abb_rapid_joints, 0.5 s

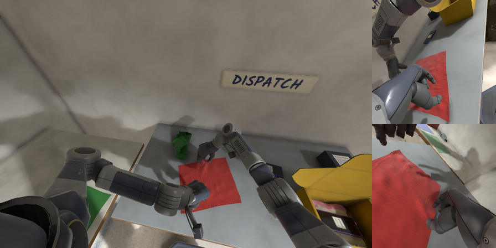R joints 3 53 -40 38 69 -84 -91, 543 -15 26, 0 0 -100, -30 95 0, 20, tips 15 22 124, 15 71 125, 7 44 74, -10 41 66, -21 39 59. L joints 36 61 -119 122 19 -63 60, 312 -4 76, 0 1 -100, -70 71 0, 20, tips 15 -23 124, 15 -71 125, 7 -44 74, -10 -40 66, -21 -39 60. Torso joints 617. Base. Head 10 42. Camera 116 15 685, 73 13 -67, 17 -98 0
T_ROB_R: MoveAbsJ [2.8,53.4,-40.1,37.7,68.6,-83.7,-91.3], vmax, fine, tool0;
T_ROB_R: g_MoveTo 20.1;
T_ROB_R: Set_thumb [15.1,22.4,124.1];
T_ROB_R: Set_index [15.2,71.2,125.0];
T_ROB_R: Set_middle [6.6,43.8,74.4];
T_ROB_R: Set_ring [-9.9,40.8,65.6];
T_ROB_R: Set_little [-21.3,39.0,59.4];
T_ROB_L: MoveAbsJ [36.2,61.3,-119.0,122.3,18.8,-62.8,59.6], vmax, fine, tool0;
T_ROB_L: g_MoveTo 19.7;
T_ROB_L: Set_thumb [15.1,-22.8,124.3];
T_ROB_L: Set_index [15.5,-71.3,125.0];
T_ROB_L: Set_middle [6.6,-43.6,74.1];
T_ROB_L: Set_ring [-9.9,-40.2,65.9];
T_ROB_L: Set_little [-21.3,-39.1,59.7];
Set_torso [617.2];
Set_base [0.0,0.0,0.0];
Set_head [10.0,42.1];

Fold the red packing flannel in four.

T_ROB_R: MoveAbsJ [3.1,53.1,-40.4,39.4,68.5,-84.7,-90.8], vmax, fine, tool0;
T_ROB_R: g_MoveTo 20.4;
T_ROB_R: Set_thumb [15.5,23.0,124.1];
T_ROB_R: Set_index [15.3,70.5,124.9];
T_ROB_R: Set_middle [6.6,43.8,74.5];
T_ROB_R: Set_ring [-9.9,40.7,65.7];
T_ROB_R: Set_little [-20.6,39.1,58.6];
T_ROB_L: MoveAbsJ [28.3,67.6,-117.0,112.3,30.8,-47.8,47.3], vmax, fine, tool0;
T_ROB_L: g_MoveTo 19.9;
T_ROB_L: Set_thumb [15.2,-22.5,124.3];
T_ROB_L: Set_index [15.4,-71.4,125.0];
T_ROB_L: Set_middle [6.6,-43.7,73.8];
T_ROB_L: Set_ring [-10.0,-40.5,65.2];
T_ROB_L: Set_little [-21.0,-39.0,59.8];
Set_base [0.1,0.2,0.0];
